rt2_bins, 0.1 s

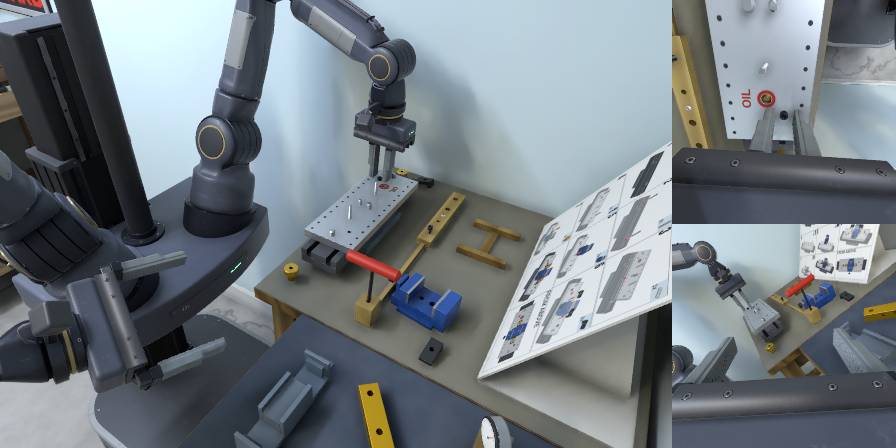R 395 -207 149, 34 93 -17, 83 -38 -40, 110. L 385 294 77, -1 0 -100, -100 6 1, 20. Base. Camera 729 -433 547, -42 68 -60, 84 54 2

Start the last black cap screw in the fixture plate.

0 128 128 128 128 128 128 0 135 125 133 128 128 144 209 128 128 128
